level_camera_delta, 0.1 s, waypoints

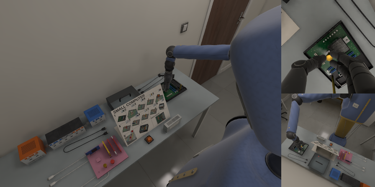R 208 985 963, 1 100 0, 12 -1 99, 9, tips 0 -16 176, 15 15 178, -15 15 177. Base. Camera 1065, -2 74 67, 100 3 0

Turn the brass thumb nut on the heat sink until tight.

R500500500500465500506t500496500i500503500m500504500 B500500500
